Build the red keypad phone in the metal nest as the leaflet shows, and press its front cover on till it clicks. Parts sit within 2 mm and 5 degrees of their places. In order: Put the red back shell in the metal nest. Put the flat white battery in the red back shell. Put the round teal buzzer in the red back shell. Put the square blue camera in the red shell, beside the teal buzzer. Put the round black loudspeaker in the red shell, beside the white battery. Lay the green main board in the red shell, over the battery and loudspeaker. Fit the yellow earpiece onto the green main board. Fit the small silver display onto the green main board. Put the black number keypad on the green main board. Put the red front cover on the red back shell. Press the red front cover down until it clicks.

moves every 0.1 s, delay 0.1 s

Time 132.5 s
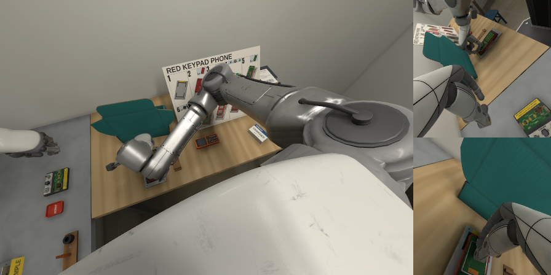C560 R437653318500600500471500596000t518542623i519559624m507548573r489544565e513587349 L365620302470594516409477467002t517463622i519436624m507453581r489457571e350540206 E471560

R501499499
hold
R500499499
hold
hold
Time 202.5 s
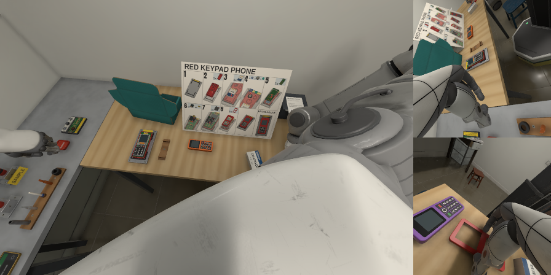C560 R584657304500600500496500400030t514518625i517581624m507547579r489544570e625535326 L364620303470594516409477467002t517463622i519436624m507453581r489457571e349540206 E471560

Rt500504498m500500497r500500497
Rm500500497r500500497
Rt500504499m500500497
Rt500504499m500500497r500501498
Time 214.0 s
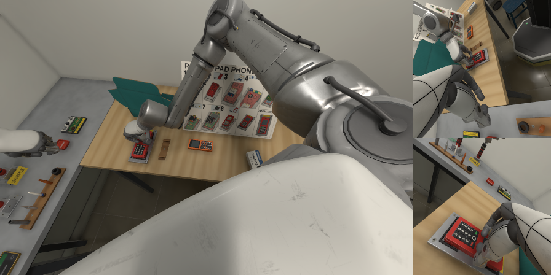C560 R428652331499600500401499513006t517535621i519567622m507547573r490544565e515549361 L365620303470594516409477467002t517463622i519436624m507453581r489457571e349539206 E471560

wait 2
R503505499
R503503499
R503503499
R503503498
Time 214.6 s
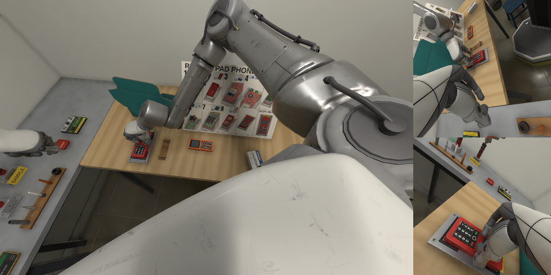C560 R428652331499600500401499513005t517535621i519567622m507547572r490545564e516549361 L365620302470594516409477467002t517463622i519436624m507453581r489457571e349539206 E471560

hold
R503503498m500501499r499501499
R503503498
Rt500501500
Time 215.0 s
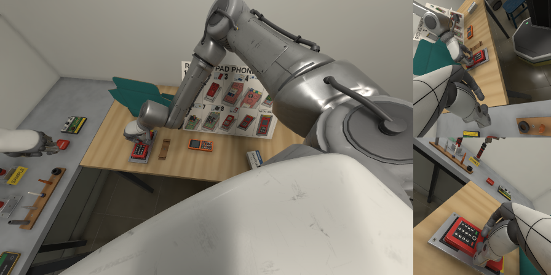C560 R428652330499600500401499513004t517536621i519566622m507548571r489545564e516549361 L365620302470594516409477467002t517463622i519436624m507453581r489457571e350539206 E471560

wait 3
R503502498
hold
Ri500499501
R502502498
hold
hold
Rm500500501
Rt500499501i500500501m500500502r500499501
Rr501499502
Rm500499503
R503501498t500498501r500500502
R503499498i500501502m500500503r500500502
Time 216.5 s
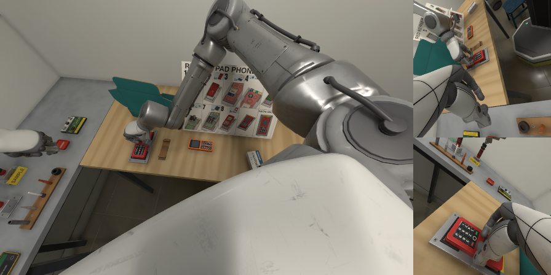C560 R428652330499600500401499513003t518537621i519566622m507547574r489545565e516549361 L365620302470594516409477467002t517463622i519436624m507453581r489457571e350539206 E471560

R502495499i500501501m500500502r500499502
R501490499t500498501i500501501m500500502r500499502
R495481497502499502500t498491507i498509507m500500502r500499502
R489473494503498504500t495475513i497529513m500500502r500500503
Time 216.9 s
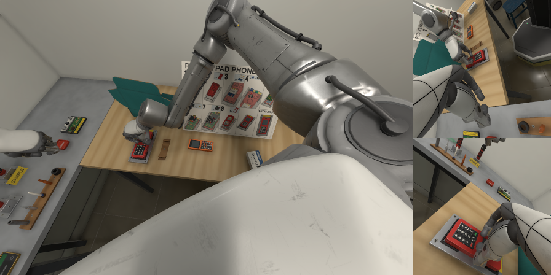C560 R428649330499600500401499513006t517535622i519567624m507547576r489544568e516547361 L365620302470594516409477467002t517463622i519436624m507453581r489457571e350539206 E471560

R483462490504497505500t492458510i497538511m500500502r500500503e490477496
R480454487505496507500i500534503m500500503e488470495
R478447483506496508500
R479444480506495509500t499492498
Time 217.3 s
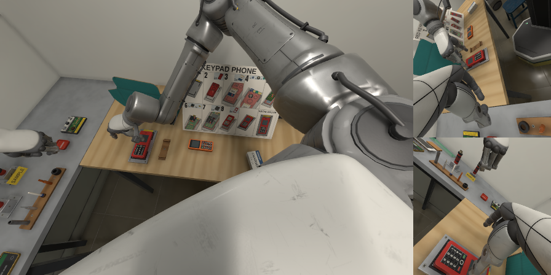C560 R420633325490599506401490508066t509495634i516608635m507547579r489544571e513538360 L365620302470594516409477467002t517463622i519436624m507453581r489457571e350539206 E471560

R483448480505495508500
R487454482504496507500e493475493
R491464484503497506500e493479493
R494473487503497505500
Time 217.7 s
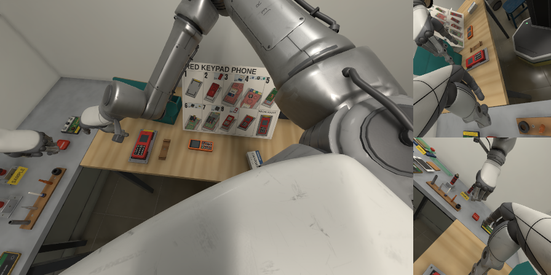C560 R413613318479597513402479501072t509490633i516611635m507547580r489544571e510526357 L365620302470594516409477467002t517463622i519436624m507453581r489457571e350539206 E471560

R498485493
R500494497
hold
hold
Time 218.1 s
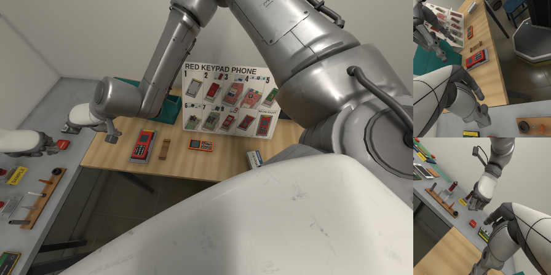C560 R411607315476596514403476499073t509490633i516611635m507547580r489544571e509521356 L365620302470594516409477467002t517463622i519436624m507453581r489457571e350539206 E471560

hold
hold
hold
hold
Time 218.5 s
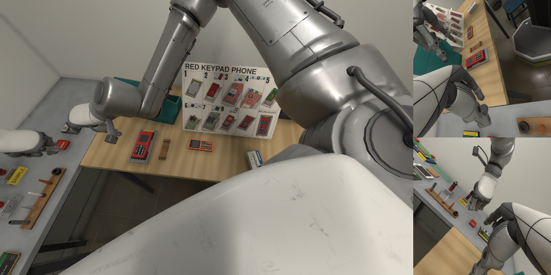C560 R411608315476596514403476499073t509490633i516611635m507547580r489544571e509521356 L365620302470594516409477467002t517463622i519436624m507453581r489457571e350539206 E471560

R502499500
hold
hold
hold
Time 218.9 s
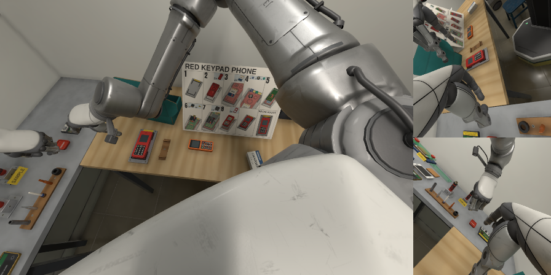C560 R411608315476596514403476499073t509490633i516611635m507547580r489544571e509521356 L365620302470594516409477467002t517463622i519436624m507453581r489457571e350539206 E471560

done
